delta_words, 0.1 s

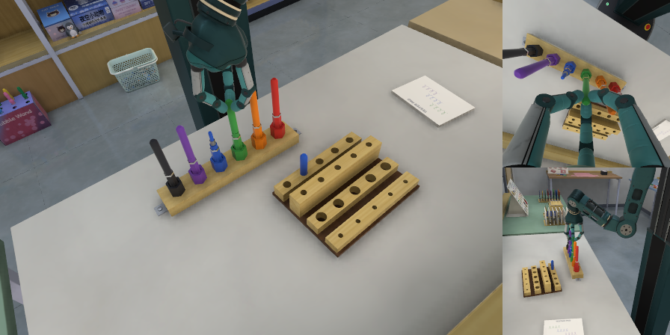R -83 376 468, 0 100 0, 87 0 49, 9, tips 0 -13 151, 11 6 151, -10 6 151. Camera 546, -9 77 64, 99 11 0

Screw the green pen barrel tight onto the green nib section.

R left 1 near 1 cw 17 close 9t500504499i495497498m505497498
